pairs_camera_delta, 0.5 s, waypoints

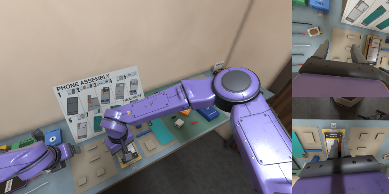R -96 231 574, 0 75 66, -77 42 -48, 11. L -309 230 554, -8 33 94, 89 -40 22, 70. Base. Camera 1450, 0 -75 -66

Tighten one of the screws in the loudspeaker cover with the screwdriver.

R: position x=-1 y=+3 z=+2 rotation rx=+0.1 ry=+15.2 rz=+13.5 grip=-11 | L: position x=+0 y=+0 z=+0 rotation rx=+0.0 ry=+0.1 rz=-0.1 | base forward=+0 left=+0 turn_left=+0.0
